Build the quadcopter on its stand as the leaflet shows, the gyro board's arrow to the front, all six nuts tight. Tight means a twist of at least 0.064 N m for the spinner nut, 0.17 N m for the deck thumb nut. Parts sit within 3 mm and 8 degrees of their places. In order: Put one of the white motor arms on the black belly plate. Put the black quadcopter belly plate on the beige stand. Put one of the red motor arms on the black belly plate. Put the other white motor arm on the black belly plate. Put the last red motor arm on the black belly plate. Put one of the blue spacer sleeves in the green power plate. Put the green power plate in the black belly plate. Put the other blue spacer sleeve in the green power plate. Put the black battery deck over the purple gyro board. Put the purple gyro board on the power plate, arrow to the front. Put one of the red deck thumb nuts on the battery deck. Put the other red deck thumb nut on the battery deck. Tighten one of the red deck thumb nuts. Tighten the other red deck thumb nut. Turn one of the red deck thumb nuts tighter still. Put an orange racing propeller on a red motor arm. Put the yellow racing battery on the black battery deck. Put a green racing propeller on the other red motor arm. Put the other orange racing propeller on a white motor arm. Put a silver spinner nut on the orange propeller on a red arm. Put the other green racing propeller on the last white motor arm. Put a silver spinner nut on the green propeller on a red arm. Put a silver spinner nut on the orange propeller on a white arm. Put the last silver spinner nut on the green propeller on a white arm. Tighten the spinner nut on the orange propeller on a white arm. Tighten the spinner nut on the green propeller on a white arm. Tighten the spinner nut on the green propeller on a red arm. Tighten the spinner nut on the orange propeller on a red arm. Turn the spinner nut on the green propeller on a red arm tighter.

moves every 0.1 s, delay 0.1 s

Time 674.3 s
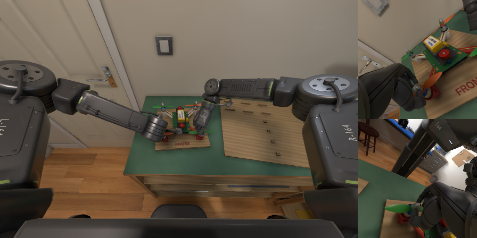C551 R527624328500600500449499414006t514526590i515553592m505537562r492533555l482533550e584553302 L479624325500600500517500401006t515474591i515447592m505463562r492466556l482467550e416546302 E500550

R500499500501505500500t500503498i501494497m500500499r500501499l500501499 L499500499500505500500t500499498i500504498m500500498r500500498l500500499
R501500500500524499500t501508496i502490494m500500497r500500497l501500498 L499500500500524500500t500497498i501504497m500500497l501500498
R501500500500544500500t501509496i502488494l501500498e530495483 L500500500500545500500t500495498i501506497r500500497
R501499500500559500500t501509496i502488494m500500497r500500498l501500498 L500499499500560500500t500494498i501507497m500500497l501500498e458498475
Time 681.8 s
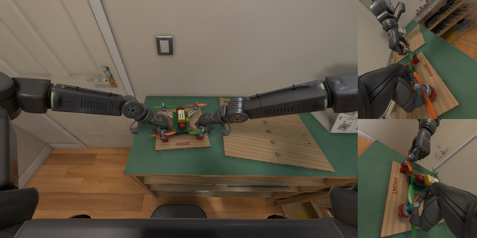C551 R528625328502600498425503566004t514528589i515552592m506537554r492534549l482534544e603541287 L480625325499600500400499502005t515473590i515449592m506462553r492466548l482466543e400550293 E500550

R502499500503565501500 L502499497499564499500
R501498500503568500500e480526522 L502499497499567499500t500490495r500499499e539522525
R500499499502568500500t500509496r500501499e462510532 L501499497499568499500e550508526
R500499499502557500500t500506498i501494497e454494532 L501499498499557499500t500494497i501507496e549495522
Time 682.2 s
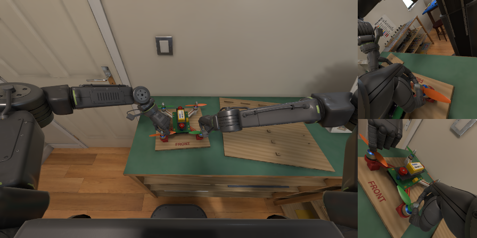C551 R528625328500600498484502599005t515527590i515550591m506538553r492535548l482535543e598551293 L480625325499600500424499565005t514474590i515450592m506462553r492465548l482465543e411557301 E500550

R500499499501536499500t501502499i500501500r500499500e464486522 L501499498499535500500t500499500i500501500r500501501
R500499500501507499500t502500499i500502500r500499501 L501499499500505500500t500501500i500499500
R500499500500477499500t502499499i500503500e511489491 L500499499500473501500t500501500i500498500e483494492
R500500500500455499500t501498500i499503500e532498478 L499499500500449501500t500502500i500497500
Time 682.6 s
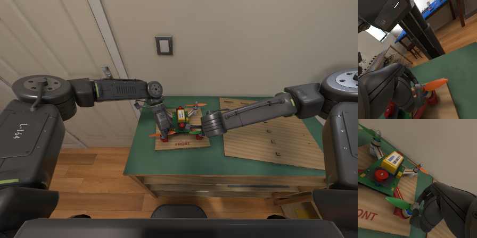C551 R528625328499600500519500598006t514526590i515551591m506538553r492534548l482535543e592547296 L480625325500600500450501586007t515475590i515449592m506462553r492466548l482465543e416555303 E500550

R499499500500444499500t500498500i499503500e539505472 L499499500500437500500t500503500i499497500
R500499499500440500500t500497500i500503500e539510470 L499499500500432500500t500504500i499496500
R500499499500439500500i500502500e529507476 L498499499501431500500t500502500i499496500m500501502r500500501l500500501e470474477
R501499500501446501500t500499500i500502500m500499503r500500502l500499502e517502484 L499498499501439499500m500501505r500500502l500501503
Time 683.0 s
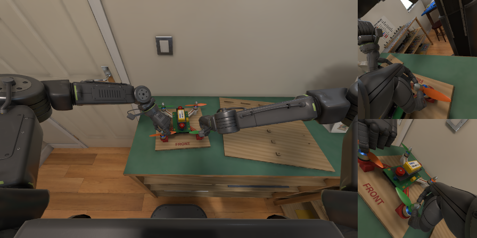C551 R528625328501600498448502585012t515522589i515555591m506538553r492534548l482535543e604548287 L479626326498600500402498520013t514479590i514444592m506462554r492466548l482465543e403548296 E500550

R500498501502460502500t500500501m500500505r500500503l501498503e509499491 L500497498501455498500t500499500m500501506r500500504l500501502
R500498501501473502500m500500505l500499504 L501497498500470497500i500500499m500500506l500501504
R500499500500481501500m500500505 L500499499500478499500
R499499500500483501500m500499504r500500502l500500502 L499499499500481500500m500500503r500500502l501501503e521470502
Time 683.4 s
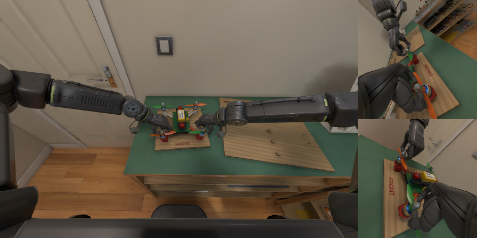C551 R528625329500600499419501558012t515522590i515556592m506537559r492534551l482533547e606547285 L480625325500600500403500475012t514478590i514443591m506463561r492466552l482467547e406535294 E500550

R499499499500484500500m500499504 L498499498500482500500l501501502e514481501
R499499499501484500500l500500501e493492505 L500499497500482500500r500500502l500500501e498500499
R499499499500482500500r500500502l500500501 L501500496499479500500l500500501
R499499500500472500500l500500501 L501501498500468500500r500500502
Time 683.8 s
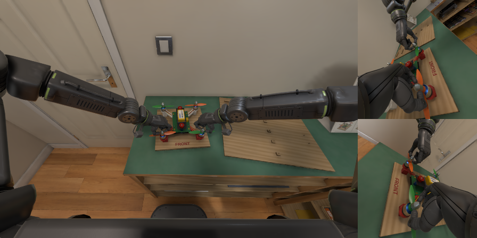C551 R527625329500600500410500543012t515522590i515557592m506536562r492534553l482533548e604544287 L479625325499600499410499457012t514478590i514443591m506463562r492466554l482467549e406533293 E500550

R499499500500461500500l500500501 L498500500501455500500
R499499498500451501500r500500502l501500501 L497499501502443500500
R499499497500445501500e483529518 L498498500502436500500m499500501
R498499497500441501500 L499498499502433500500e529520523
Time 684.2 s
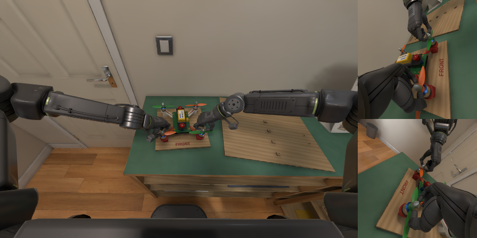C551 R528625329501600500400501498012t515522590i515557592m506536563r492534555l482533549e603555289 L479625325499600498445498417012t514478590i514443591m506463562r492466556l482467550e400550293 E500550

R498499499500440501500 L500499499502432500500e550497531
R498499499500440501500e460507530 L500500499502448500500e550484527
R499499498500441500500e453492529 L500499499502470501500e532485516
R499499497500455500500e460487523
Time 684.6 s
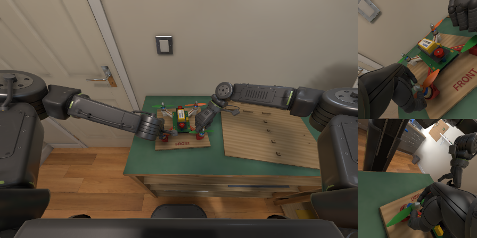C551 R527625329499600500426500433012t515522590i515557592m506536563r492534556l483533550e590558298 L479625325501600500513500401012t514478590i514443591m505463562r492466556l482467550e413548301 E500550

R498499498500474499500
R499499499
hold
hold
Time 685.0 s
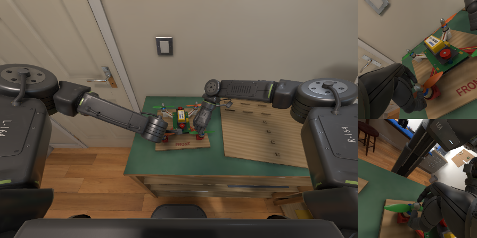C551 R527625328499600500451499413012t515522590i515557592m506536563r492534556l483533550e585556302 L479626325500600501518501402012t514478590i514443591m505463562r492466556l482467550e415548302 E500550

hold
hold
Rt499504500i500496500 Lt500496500i500504500
R500499499500501500500t499505500i500495500 L500499499500501500500t500495500e503494500
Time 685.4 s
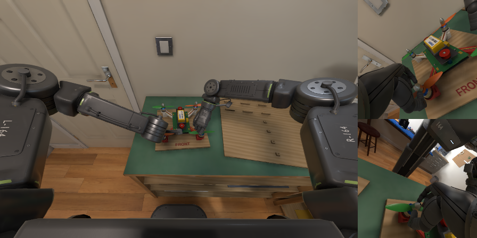C551 R527625328500600500451500413011t515523590i515556592m506536563r492534556l483533550e584556301 L479626325500600500518500402011t514477590i514444591m505463562r492466556l482467550e415548302 E500550

R500499499500502500500t500504500 L500499499i500505500e503491500
Rt500503500i500499500 L500499499499502500500t500499500i501505500e503489499
R500499499501502500500t500499500e498498499 Lt500503500i501505500e505490500
R500500499500505500500t500501499i501495498m500500499r500500499 L500499499500505500500t500500499i500502499
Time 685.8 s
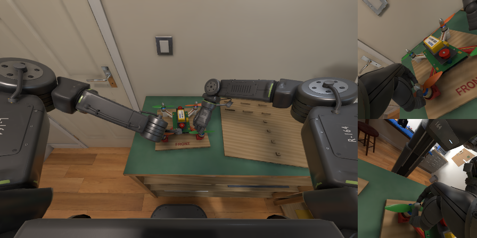C551 R527624328500600500449500414006t514526591i515554592m506536563r492534556l483533550e585555301 L479625325500600500516500401007t514475591i515448592m505463562r492466556l482467550e416544302 E500550

R501500499500523500500t501505497i502491496m500500497r500500497l500500498 L500499499500521500500t501494497i501506496m501500498r500500498l500499499e489490493
R501500500500544500500t501508495i502489494 L500500499500540500500t501490495i501509494m501500497l501500498e469499484
R501499500500559500500t501509495i502489494m500500497l500500498e538491476 L500499499500553500500t501493497i502508496r500500497e455507477
R501499500500565500500m500500497r500500498l500500498 L500499499500558500500t501493497i502508496m500500497l501500498e452514474
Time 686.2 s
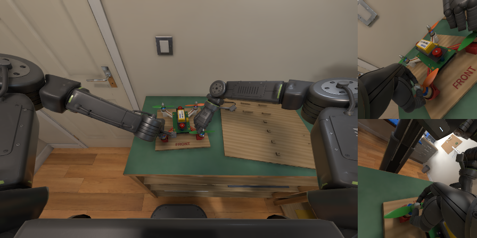C551 R527625329501600500419501442005t514527589i515552591m506536559r492534553l482533548e593553297 L479625325499600499479499402005t515473589i515449591m506463560r492466554l483467548e408543298 E500550

R502499500500566500500r500500498 L500499499500560499500t501492497i502510495r500500498l500500498e461511476
R502499500500565501500t502509496m500500497r500500498l500500498e528484475 L500500499500558499500t500492497m500500497r500500498l500500498e476505483
R502498499501554502500t503510496i502488495r499500498 L500499499501548498500r499500498l500500498e488497490
R501498498501541502500e504478491 L500499499501537498500i502511494m500500497r499500498
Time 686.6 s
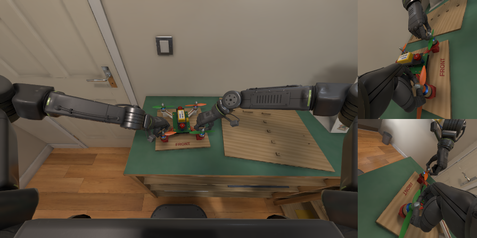C551 R528625329502600500401502514004t514527589i516551591m506536556r492534551l482533546e602546289 L480625325498600499422498437004t515472589i515448591m506463556r492466551l483467546e399545291 E500550

R500498498501531501500t502510496m500500498r500500498l500501498 L500499500501529498500r500500498l500500498e511479503
R500499498500528501500e480462504 L500499500501525499500m500500498r500499498l500499498e510486504
R500500496499528501500 L500499501501525500500e499510502
R499500495499534500500m500501499r500501498l500501499 L500499500501531500500t500491496i502514493m500499498r500499498e490536500
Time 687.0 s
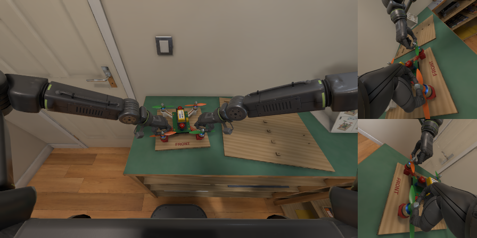C551 R528625329501600499415501552004t514527590i516551592m506536554r492534549l482534544e598535289 L480625325499600500404499470004t515472589i516448591m506463554r492466549l482466544e401541292 E500550

R500500496499541500500 L500499499500538499500
R502499499501550500500 L501499498499545499500
R502499500502558501500e501537507 L501499497499551499500
R501499499502564500500i501488493m500501499r499501499 L500500497499556499500
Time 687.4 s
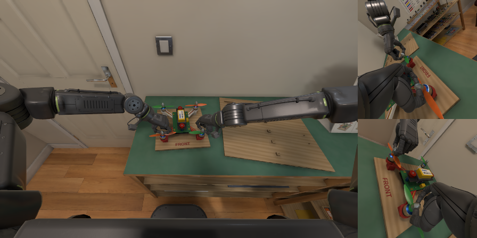C551 R528625328501600498451502587004t514527590i516551592m506537553r492535547l482535543e604547287 L480625325499600500401499516004t514473590i517449592m506462553r492465548l482466543e399555293 E500550

R501499499502566500500e469515528 L500500497500559499500e533516524
R500499499502557500500t501506498i501493497r500501500e460500530 L500500498500560499500e541506525
R500499499501535500500t500501500i501500500m500499501r501499500e470491520 L501500498500560499500t502490495r500499499l500499500e549492526
R500499500501505499500t500500499i501502500 L501500498500550500500t501494498i499507496r500499500e547485522
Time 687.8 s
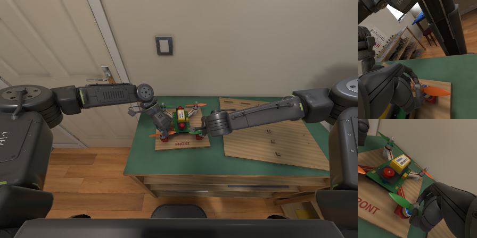C551 R528625328499600500516500599006t514526590i515550592m506538553r492535547l482535543e594549296 L480625325501600500443500582005t514473590i517450592m506462553r492465547l482466543e412558301 E500550

R500500500500473499500t500499499i500503500 L501499499500531500500t500499500i500501500r500501500l500501500
R501500500500450499500t500498499i500503500e531499476 L500499499500504501500t499500500i501499500r500501500l500501500
R501500499500438499500t500498500i500503500e538503470 L500500500500475501500t499501500i501498500e485495493
R501499499500437500500t500496500i501504500e533507472 L499500500500457501500t499502500i500497500
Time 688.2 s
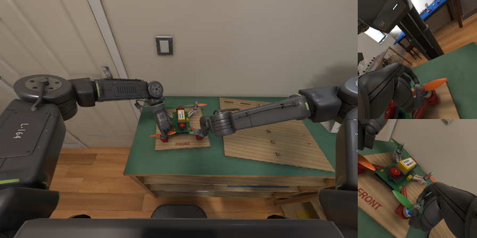C551 R528625328501600499470501595009t514524590i516554592m506537554r492535547l482535543e601547290 L480625325500600500449500586006t514474590i518448592m506462553r492466547l482466543e417555303 E500550

R500498499500442501500t500497500i500504500m500500501r500500501l500500501 L499499500500452500500t500503500i500497500
R499498499500447502500t500499501i499502500m500499504r500500503l500498502 L498499499500454500500t500504501i500496500
R499498501501453502500m500499506r499501505l501498503e491477503 L498499499501457500500t500503500e474489484
R499497504501458501500m500500505r499499505l501498503e497498503 L498499499500461499500t501501500i499498500m500501504r500500502l500500501
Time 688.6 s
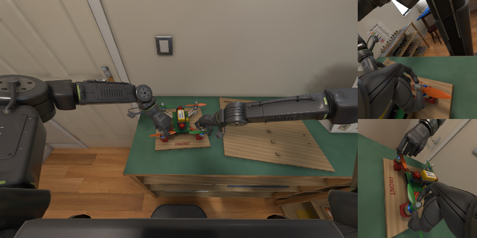C551 R528625328502600498418502556012t514521590i515557592m506536557r492535550l482533545e604543286 L480625325499600500411499546012t513478591i517444592m506462553r492466547l482466543e406552298 E500550

R499498503501461501500i499500500m500500504r500499503l500499504 L499499500500464499500i498499500m500500505r500500504l501501504
R499498500500461501500m500500503r500500502 L500499500500464499500m500500505r500501504l500500503e487487489
R499499498500455502500r500500502 L500499499501460500500i498500499m500500505l500500503e489482489
R499498498500450502500l501500501 L500499499501456500500m500500504r500500502
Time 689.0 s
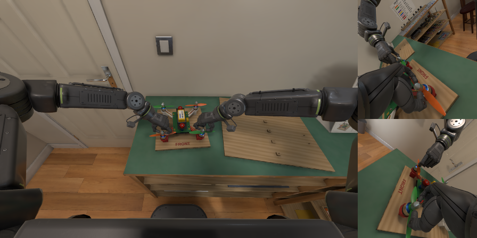C551 R528625329502600500400502504012t514522591i514557592m506536562r492534554l482532549e604551288 L479625325499600500400499495012t514478590i515443592m506463559r492467552l482467547e401546294 E500550

R498498498500454502500r500500502l501500501 L500499499501460499500i499500500m500501504r500500502
R498499499500465502500 L500498498500470499500l500500501e530451503
R499500499500475501500r500500501 L500498496499479499500r500500503l501500503e512480500
R499500499500480500500 L500499496499482499500e486513496
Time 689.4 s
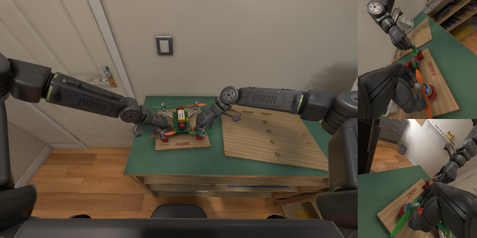C551 R527625329500600500406499466012t514522591i514557592m506536562r492534555l482532550e599558292 L479625325499600500407500462012t514478590i514443592m506464562r492467554l482467548e408531293 E500550

R499499498500482499500 L500499498500483499500e476530495
R498499498500482499500 L499499500500482500500
R499499499500482500500 L499499500501483500500e480533495
R500500499500473500500e480500515 L499500499500475500500
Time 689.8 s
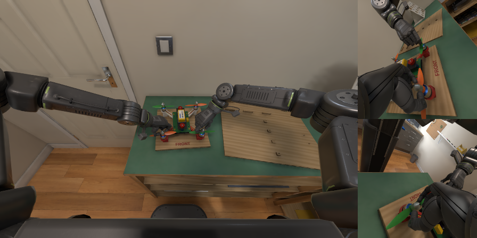C551 R527625329500600500418500443012t514522591i514557592m506536562r492534556l482532550e596559295 L480625325500600500419500442012t514478590i514443592m506464562r492466556l482467550e400541292 E500550

R501500499500458500500e464490522 L499500499500462500500
R500499498500456500500e461484522 L499500499500449500500
R499498499500470500500 L499499500501442500500
L500499499502440500500e531513524
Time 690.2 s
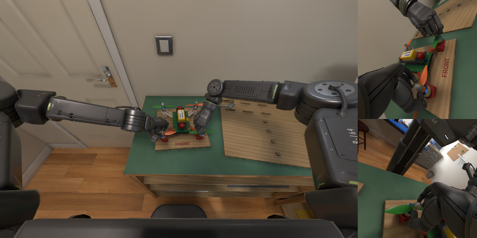C551 R527625328499600500448499415012t514522591i514557592m506536562r492534556l482532550e586556301 L479625325500600498457498410012t514478590i514443592m506464562r492466556l483467550e400552293 E500550

R501500499 L502499497501440500500e550490530
L502499497501451501500e550478526
L501498499501470502500
L499499499501487502500
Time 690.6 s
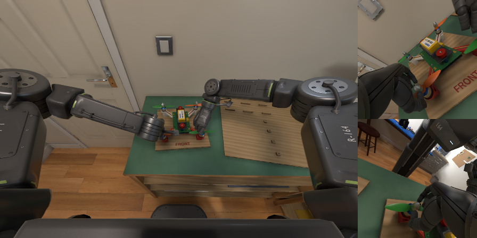C551 R527624328500600500451499413012t514522591i514557592m506536562r492534556l482532550e584555301 L479624325501600500515500401012t514478590i514443592m506464562r492466556l482467550e413548301 E500550

hold
hold
hold
R500500498t501505500i501495500 Lt501495500i501505500e503495501
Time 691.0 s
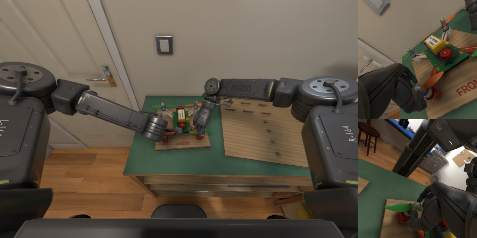C551 R527624328500600500450500413012t514522591i514557592m506536562r492534556l482532550e585555301 L479624325500600500518500402012t514478590i514443592m506464562r492466556l483467550e415547302 E500550

R499500498 L501500499500501500500
R499499498501501499500i501495500 L500500499500502500500t500496500i500505500e502493500
R499499498501502499500t500502500i500499500 Lt500499500i501505500
R500499499500502500500t500500499i500497499 L499499499500502500500t500501500i500502499
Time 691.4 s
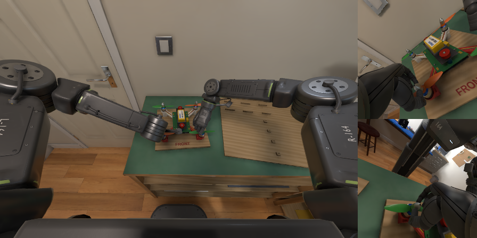C551 R527624328501600500450501414006t515525591i515553592m506536562r492534556l482532550e585555301 L479625325500600500517500401006t515475591i515448592m506464562r492466556l483467550e416546302 E500550

R500500499500505500500t500505497i501493496m500500498r500500498l500501499 L500500499500505500500t500496497i501506496m500500498r500500498l500500498
R500500499500523500500t501509495i502489494m500500497l500500498e515497492 L500500499500522500500t501491495i502510494m500500497
R500499500500543500500t501510495i502489494r500500497 L500499499500540500500t501489495i502511494r500500497l500500498
R501499500500557500500t501511495i502488494m500500497l501500498e537491477 L500499499500554500500t501489495i502511494m500500497l500500498e459500477
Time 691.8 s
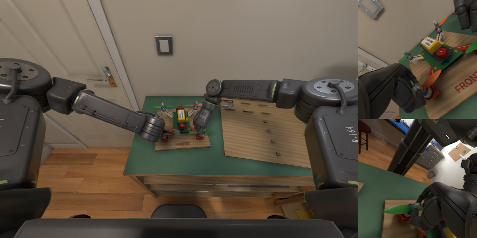C551 R527625328501600500431501428005t515526590i515551591m506536559r492534553l482533548e589555299 L479626325500600500495500400005t515474590i515450591m506464560r492466553l482467548e411545299 E500550

R501499500500562501500m500500497r500500498l501501498 L500499499500559500500t501488495i502512494m500500497r500500498e457508474
R502499499500564501500r500500498 L500499499500561500500r500500498l500500498e463509476
R502499499500563501500m500500497r500500498l500500498e527483476 L500499498500560499500t502489495m500500497r500500498e475503482
R501499499500553501500e518483482 L500499499500550498500
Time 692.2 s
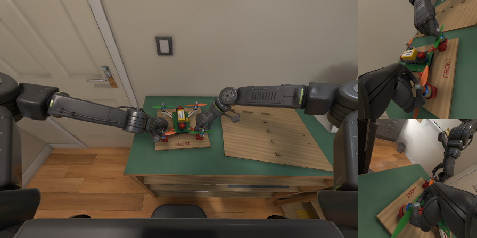C551 R527625329502600500400502494004t515527590i515551591m506536556r492534551l483533546e601548290 L479625325498600499430498428004t514473590i515449592m506464557r492467551l482467546e399546292 E500550

R500499499500541501500m500500498r500500498l500500498 L500499499501539498500m500500497r499500498l500499498e507479500
R500499498501533501500 L500499500501531498500e510482503
R500499498501530501500m500501498r500500498e485465502 L500499500501528499500e502502502
R500499496500530501500e496485499 L500499500501528499500m500499499r500499498l500499498e493525500
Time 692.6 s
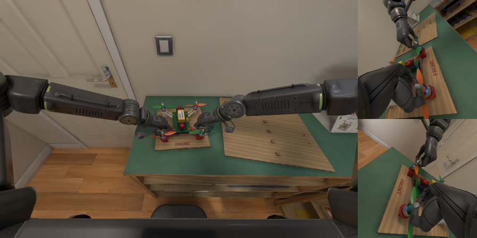C551 R527625329501600500410501543005t515527590i515551591m506537553r492534549l482533544e600538288 L479625325499600500405499468004t515473590i515449592m506464554r491467549l482466544e400541292 E500550

R499500496499532501500e514520494 L500499500500531500500
R500500497499535501500e521540492 L500499499500534499500
R501499499501539500500 L501499498500537499500
R502499499501548500500m500501500r500501499l500501499 L501499497500544499500r500499500
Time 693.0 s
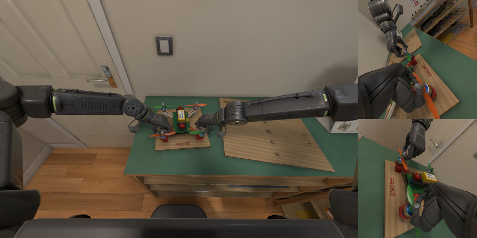C551 R527625328500600499431501572005t514527590i515551592m506537553r492534548l482533544e605546286 L479625325499600500400499503004t515473590i515449592m506463553r492466547l482465543e398552292 E500550

R501499499501557500500 L501499497500553500500
R501499499501562500500e475517524 L501499497499558500500e533517524
R500499498501559500500t501507497i502491496e464504530 L501499497499561499500e541507526
R500499498501540500500t500502499i500497499e469493523 L501500497500561499500r500499499e548492527
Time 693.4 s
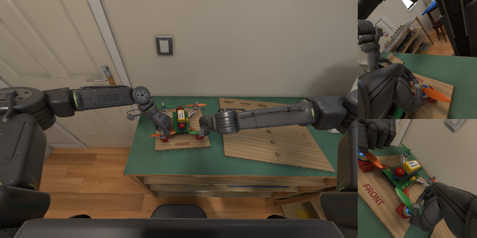C551 R527625328499600499499501600006t514526590i515551592m506538553r492535548l482534543e599553292 L480625325500600500429500570005t514474590i515450592m506463553r492465547l482465543e408559299 E500550

R500499499501515499500t500499500i500501500 L500499497500556499500t502492497i502509495e551482523
R500499499500483499500t500499500i499502500e506491494 L500499498501538500500t500497499i500502499r499500500
R501500499500458499500t500498500i499503500 L500499498501514501500t499500500i500499500r500501501
R500499499500443500500t500497500i500503500 L500499499501483501500t500501500i500498500e493492497
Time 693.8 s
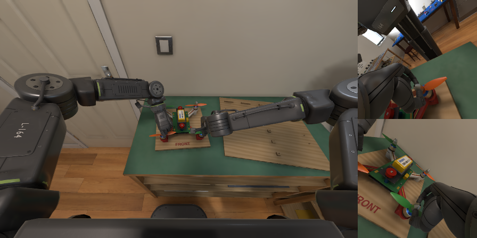C551 R527625328500600499486501599008t514525590i515553592m506538553r492535548l482534543e599550292 L480625324501600500463501593006t514475590i515449592m506463553r491465547l482465543e420554304 E500550

R500499499500439500500t500497500i500503500e526496476 L499500500500460501500t500502500i500497500
R499498500500444501500i500503500m500499503r500499502l500500502 L498500500500453501500t500502500
R499498500500451501500m500498506r500499505l500499503e503484494 L498499500500455500500t499504500i499496500
R499498501501457501500m500498506l500499505e493480502 L498499500500459500500e470499485
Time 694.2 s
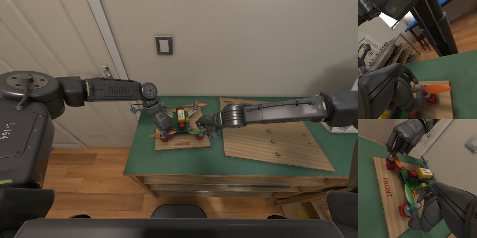C551 R527625328501600498427502568012t514522590i515556592m506537556r492534550l482534545e605546286 L480625325500600500424500565010t514477590i515446592m506463553r492465548l482465543e411551301 E500550

R500498502501460501500m499500505l500499504e496496503 L498499500500461500500t500501500i500497500m500500501r500500501l500500501
R499498502501461501500m499500504r500500502 L499500499500462499500i500498500m500501505r500500503
R499499501500461501500 L499499499501463499500m500501506r500501503l500502504
R499499499500457502500m500500502r500500502l500500501 L499499499501459500500m500501506r500501505l501503504e486485488
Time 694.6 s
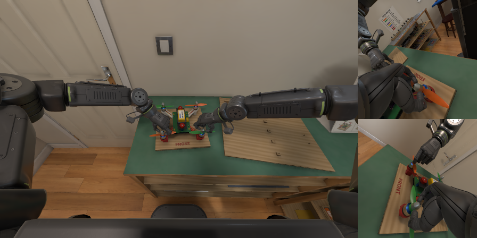C551 R527625329502600500404502527012t514522590i515557592m505536561r492533553l482533548e605548287 L480625325500600500403500524012t514479590i514443592m506464557r492466550l481465544e403549295 E500550

R499499498499451502500l500500501 L499499500501454500500m500500505l501502504e492477490
R498499497500451502500r500500502l500500501 L501499499500454499500r500500503l501500503
R498499498500459501500 L500498499500462498500r500500502e527449502
R498499498500469501500 L500498497499472499500l500500501
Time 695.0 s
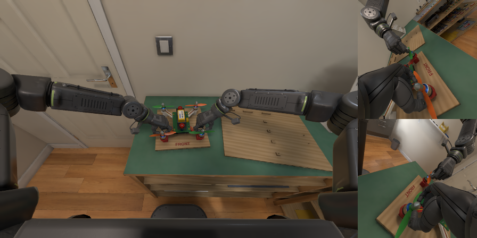C551 R527625328500600500404500473012t514522590i515557592m505536562r492533555l482533549e601557291 L480626326499600500404499472012t514478590i514443592m506464562r492466554l482467549e405537293 E500550

R500499499500475500500 L500498496499477499500r500500501l500500501
R500499499500477500500 L501499496499479500500
R498499499500478500500 L499500499501478500500l500500501
R497500499500471499500e477501515 L498500500501471500500e471548493
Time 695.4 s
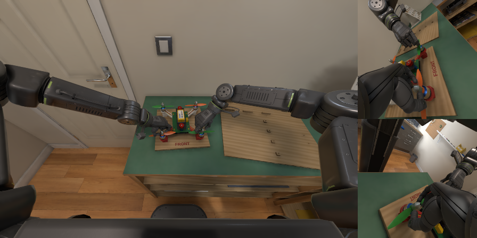C551 R527625328500600500416500446012t514522590i515557592m505536562r492533556l482533550e596559295 L479625325499600499415499448012t514478590i514443592m506464562r492466555l482467550e402538292 E500550

R499500498501457499500e463489523 L498499500501458500500
R500500498500456500500e461485522 L498499500501446500500
R500498499500471500500 L499499500502440500500m499500501
L500498499502439500500e533512524
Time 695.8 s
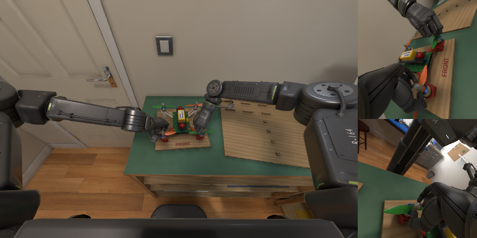C551 R527625328500600500448500414012t514522590i515557592m505536562r492533556l482533550e586556301 L479625325499600499456499410012t514478590i514443592m505464562r492466555l482467550e400552293 E500550

L502498498501439500500e549490530
R502500499 L502499498501450500500e552476527
L501499498501469501500
hold
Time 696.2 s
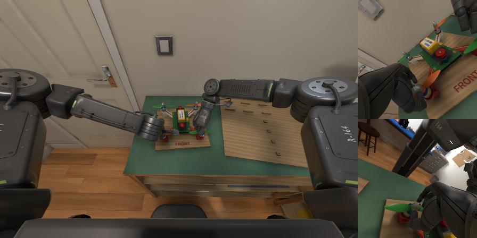C551 R526625328500600500450500413012t514522590i515557592m505536562r492533556l482533550e584555301 L479625325501600500515500401012t514478590i514443592m505464563r492466555l482467550e413548301 E500550

hold
hold
R499499498500499500500 L499500499
hold
